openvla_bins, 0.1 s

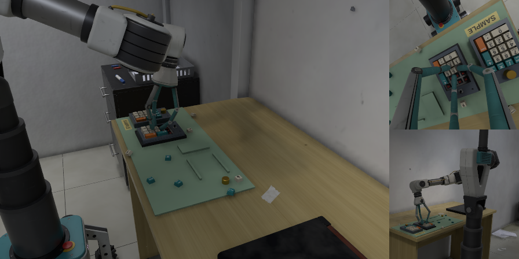R -129 -13 1072, -21 93 31, 56 -14 82, 21, tips 0 -18 199, 14 8 199, -15 9 200. Base. Camera 528, -2 -88 -47

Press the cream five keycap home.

128 127 127 128 128 128 33 128 128 128 128 128 128 128 128 128 128 128 128
